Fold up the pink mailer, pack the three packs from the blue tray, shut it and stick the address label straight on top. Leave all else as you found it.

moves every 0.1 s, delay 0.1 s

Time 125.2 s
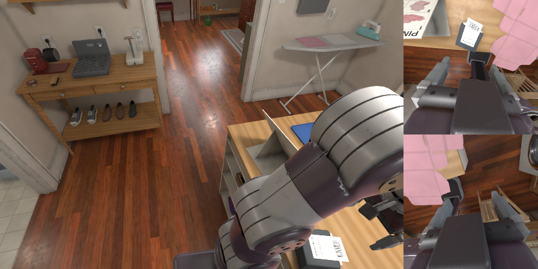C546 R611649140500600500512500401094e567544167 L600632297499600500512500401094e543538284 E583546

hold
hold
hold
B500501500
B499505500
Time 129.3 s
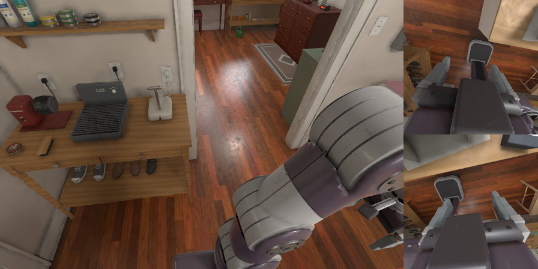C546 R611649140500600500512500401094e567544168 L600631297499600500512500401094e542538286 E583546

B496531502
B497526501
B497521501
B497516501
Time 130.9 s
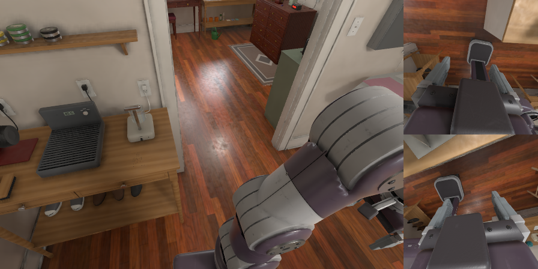C546 R611649141500600501512501401094e567544167 L600631297499600500512500401094e543538285 E583546

B502542438
B502545434
B503547430
B504550426
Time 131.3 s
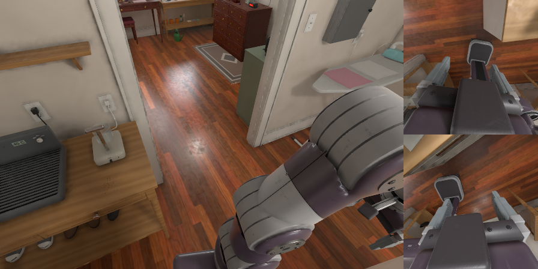C546 R611649141500600501512501401094e565544168 L600631297499600500512500401094e544538287 E583546

B504552423
B504553421
B504555418
B504556417
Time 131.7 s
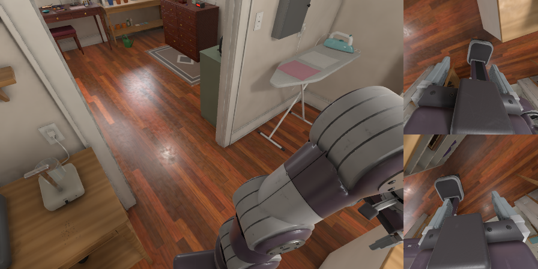C546 R611649141500600501512501401094e567544167 L600631297499600500512500401094e543538285 E583546

B504557416
B504557415
B504557416
B504556418
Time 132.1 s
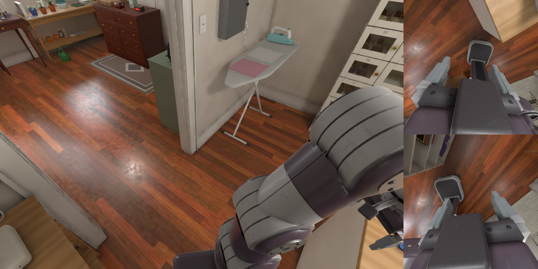C546 R611649140500600501512501401094e568544167 L600631297499600500512500401094e543538284 E583546

B504555418
B504554419
B504552423
B504550426
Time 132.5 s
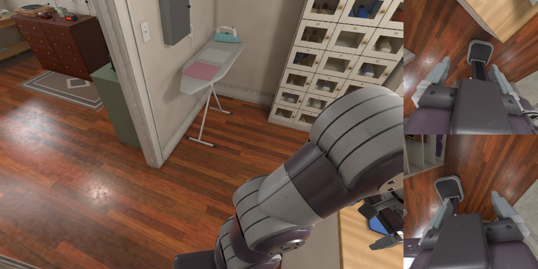C546 R611649140500600501512501401094e565544168 L600631297499600500512500401094e544538286 E583546

B503548429
B502545433
B502542438
B502539442
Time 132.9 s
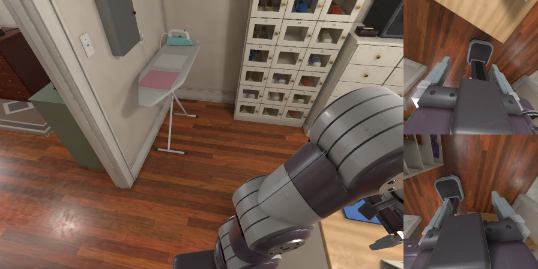C546 R611649140500600500512500401094e566544167 L600631297499600500512500401094e544538286 E583546

B502535448
B502532453
B501528459
B501523466
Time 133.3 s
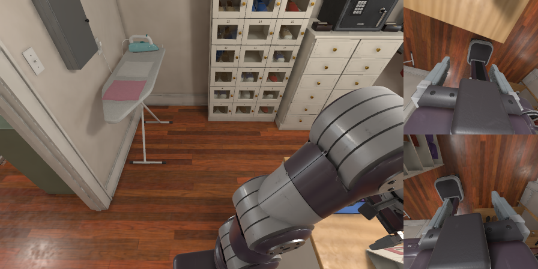C546 R611649140500600500512500401094e567544166 L600631297499600500512500401094e543538284 E583546

B500519472
B500514479
B500510485
B500505492
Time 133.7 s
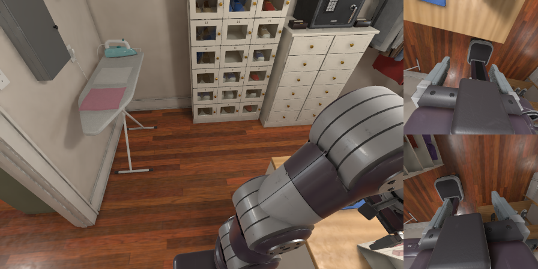C546 R611649140500600500512500401094e567544166 L600631297499600500512500401094e543538284 E583546

hold
hold
hold
B500504500
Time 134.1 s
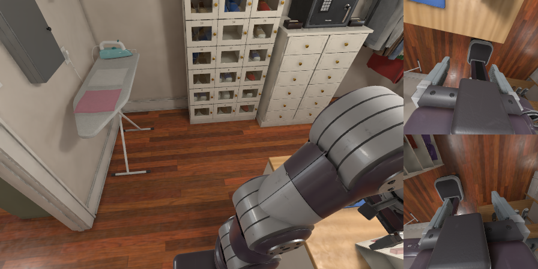C546 R611649140500600500512500401094e567544167 L600631297499600500512500401094e543538285 E583546

B500510500
B500516500
B500523500
B501530499
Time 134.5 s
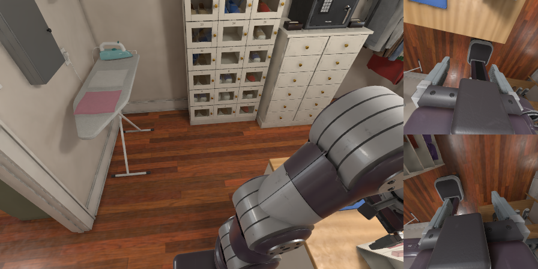C546 R611649141500600501512501401094e567544169 L600631298499600500512500401094e542538287 E583546

B501536499
B500542500
B500548500
B501552499
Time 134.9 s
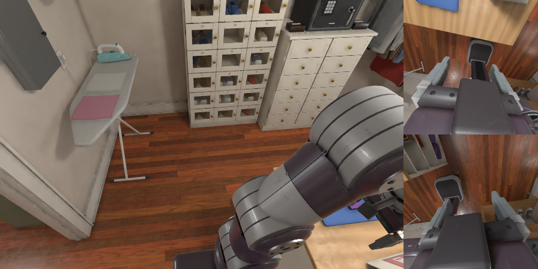C546 R611649141500600501512501401094e566544170 L600631298499600500512500401094e542538288 E583546

B501557499
B501561500
B501565500
B501568499
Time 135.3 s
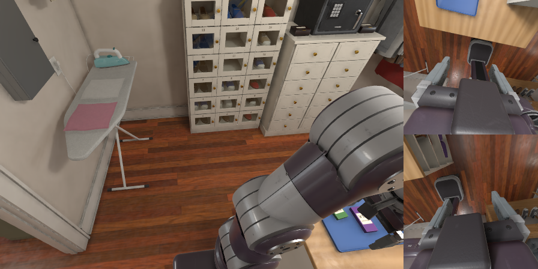C546 R611649141500600501512501401094e567544171 L600631297499600500512500401094e542538289 E583546

B501569499
B501571499
B501572499
B501573499
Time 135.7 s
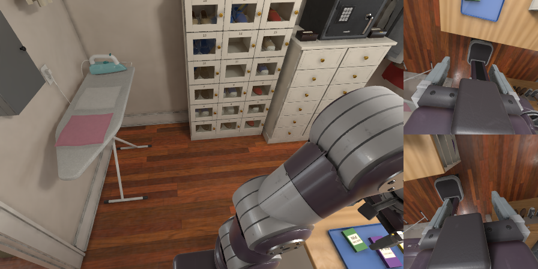C546 R611649140500600500512500401094e567544171 L600631297499600500512500401094e542538288 E583546

B501572500
B501571500
B501570499
B501568499
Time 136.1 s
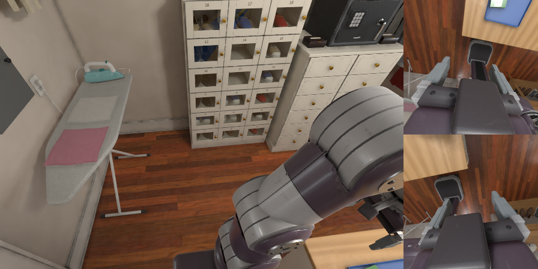C546 R611649140500600500512500401094e567544170 L600631297499600500512500401094e542538288 E583546

B500565499
B500561499
B501556500
B501552500
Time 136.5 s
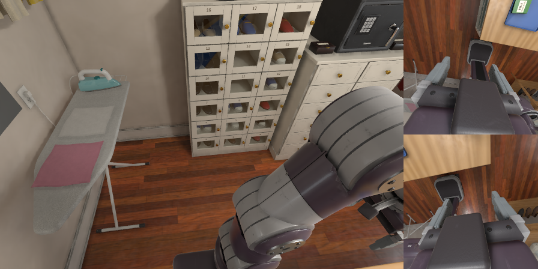C546 R611649140500600500512500401094e567544169 L600631297499600500512500401094e543538286 E583546

B501547500
B501541499
B500535499
B500529500
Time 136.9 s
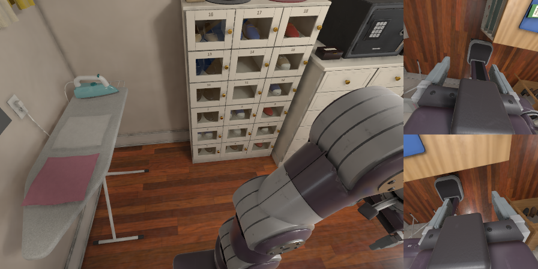C546 R611649140500600500512500401094e567544167 L600632297499600500512500401094e542538285 E583546

B500523500
B500516500
B500509500
B500504499
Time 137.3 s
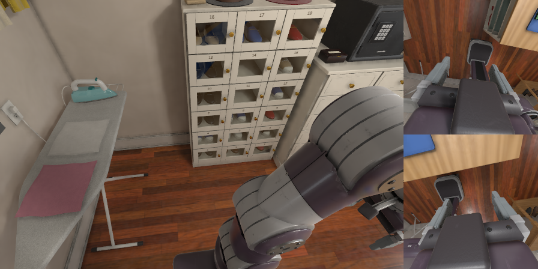C546 R611649140500600500512500401094e567544166 L600631297499600500512500401094e543538284 E583546

B500503495
B500507489
B500512482
B501517475
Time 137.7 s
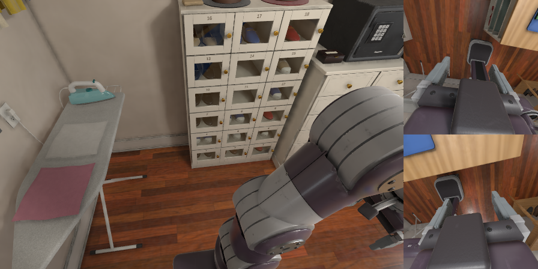C546 R611650141500600501512501401094e566544168 L600631297499600501512501401094e543538286 E583546

B501521468
B501526462
B501530456
B501533451
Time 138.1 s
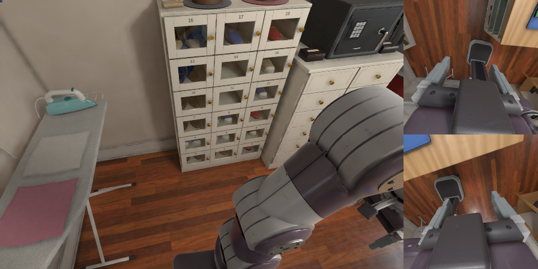C546 R611649141500600501512501401094e566544168 L600631297499600500512500401094e543538286 E583546

B502537445
B502541439
B503543435
B503546431
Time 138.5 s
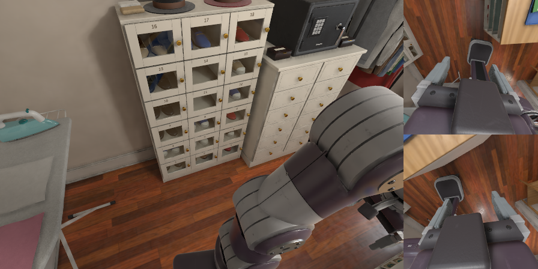C546 R611649141500600501512501401094e565544168 L600631297499600500512500401094e544538287 E583546

B503549427
B503551425
B504553422
B504555419
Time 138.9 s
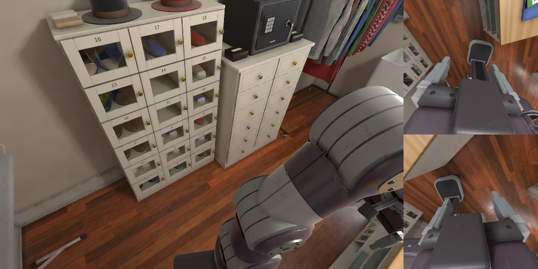C546 R611649141500600501512501401094e567544167 L600631297499600500512500401094e543538285 E583546

B504556417
B504556416
B505557416
B505557416
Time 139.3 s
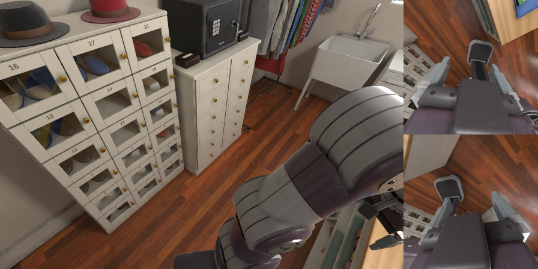C546 R611649140500600501512501401094e568544166 L600631297499600500512500401094e543538284 E583546

B504556417
B504555418
B504555419
B504553421
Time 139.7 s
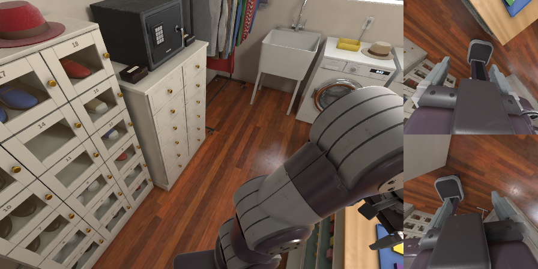C546 R611649140500600501512501401094e565544168 L600631297499600500512500401094e544538286 E583546

B504551423
B503549427
B503547431
B503544436
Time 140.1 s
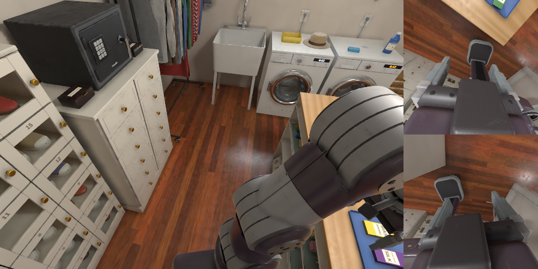C546 R611649140500600501512501401094e565544168 L600631297499600500512500401094e544538286 E583546

B502540440
B502537445
B502533451
B501529456
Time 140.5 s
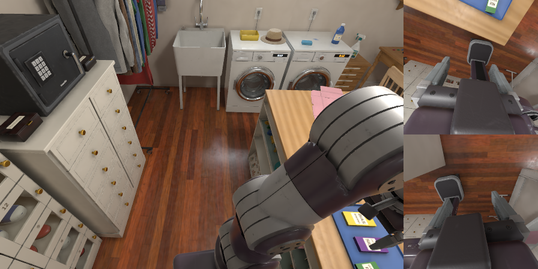C546 R611649140500600500512500401094e566544167 L600631297499600500512500401094e544538285 E583546

B500526461
B500522468
B501517475
B501512482
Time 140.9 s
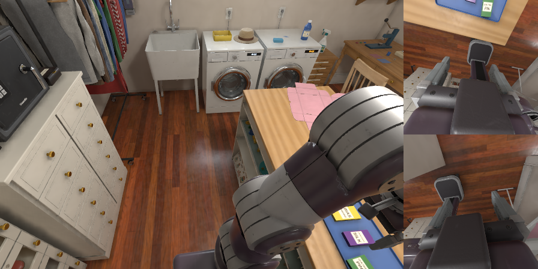C546 R611649140500600500512500401094e567544166 L600631297499600500512500401094e543538284 E583546

B500508489
B500503495
hold
hold
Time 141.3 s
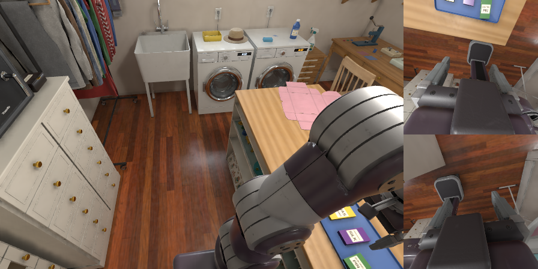C546 R611649140500600500512500401094e567544166 L600631297499600500512500401094e543538284 E583546

hold
hold
hold
E495500
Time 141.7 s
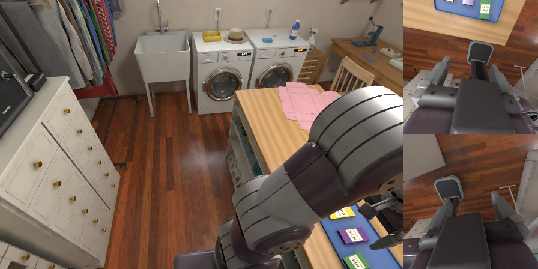C546 R611649140500600500512500401094e567544167 L600631297499600500512500401094e543538284 E583546

E478500
E450501
E418501
E389502
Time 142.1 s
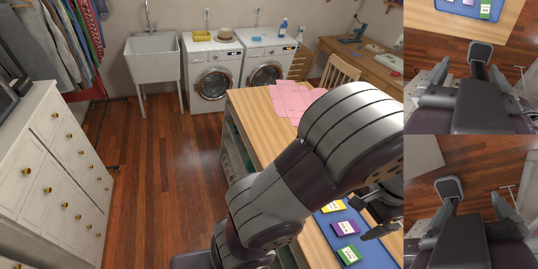C546 R621649155500600500524500403094e574544175 L591631309499600500524500403094e536538289 E576546

E366502
E350502
E344502
E347502
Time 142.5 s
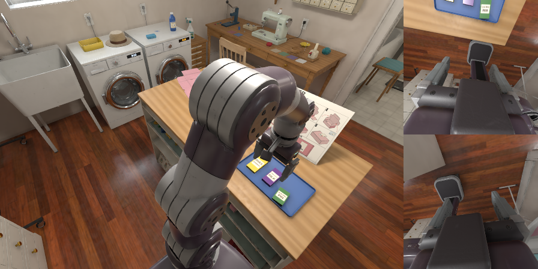C546 R642649234500600500573500432094e592544226 L533631346499600500573500432094e497538299 E543546

E359502
E380502
E409501
E442501
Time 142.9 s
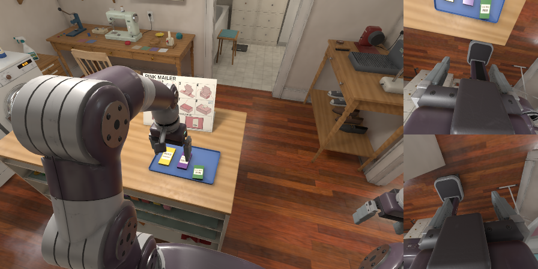C547 R615649314500600500599500485094e578544279 L461631345500600499599500485094e458537286 E508547

hold
hold
hold
hold
